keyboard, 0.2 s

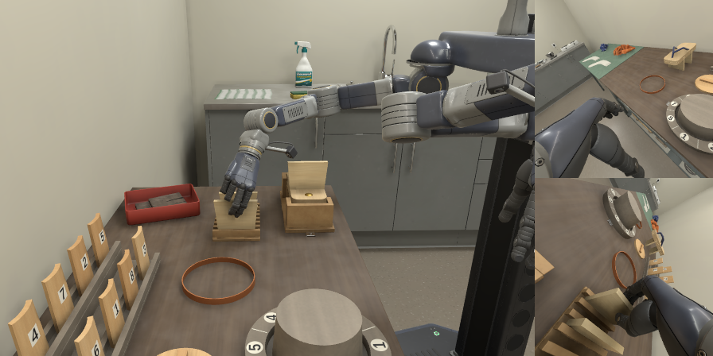R -81 459 964, -39 92 -1, 2 0 -100, 5, tips 15 36 124, 23 57 125, 7 57 125, -10 40 63, -21 39 57. L 330 275 505, -25 97 7, 30 1 95, 96, tips 15 12 123, 21 -106 124, 4 -106 125, -13 -107 122, -28 -104 102. Base. Camera 525, 0 36 93, 100 0 0

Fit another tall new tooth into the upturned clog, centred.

R> r10 x5 thumb -1 -1 1 index 1 -1 0 middle -1 -2 0 ring 0 0 -3 little 0 0 -3
